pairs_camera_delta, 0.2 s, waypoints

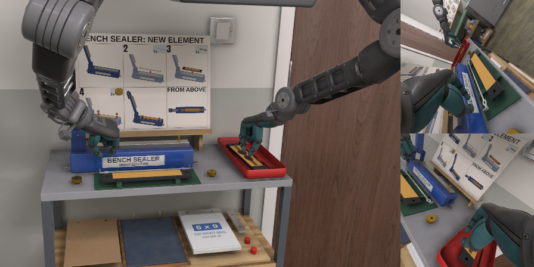R 140 49 1327, -17 91 39, -57 -41 71, 5, tips 15 33 124, 15 61 126, 6 43 74, -10 40 66. L -264 55 1249, -14 69 71, -95 11 -30, 5, tips 15 -33 124, 15 -61 126, 7 -44 74, -10 -41 66. Base. Camera 504, 4 -95 -29

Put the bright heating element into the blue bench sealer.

R: position x=-29 y=-5 z=-4 rotation rx=+1.7 ry=-8.8 rz=-3.5 grip=-1 thumb thumb_x=+0 thumb_y=+0 thumb_z=+0 index index_x=+0 index_y=+0 index_z=+0 middle middle_x=+0 middle_y=+0 middle_z=+0 ring ring_x=+0 ring_y=+0 ring_z=+0 | L: position x=-2 y=+3 z=+0 rotation rx=+1.4 ry=-0.1 rz=+0.4 grip=+1 thumb thumb_x=+0 thumb_y=+1 thumb_z=+0 index index_x=+0 index_y=+0 index_z=+0 middle middle_x=+0 middle_y=+0 middle_z=+0 ring ring_x=+0 ring_y=+0 ring_z=+1 | base forward=+0 left=+0 turn_left=+0.0
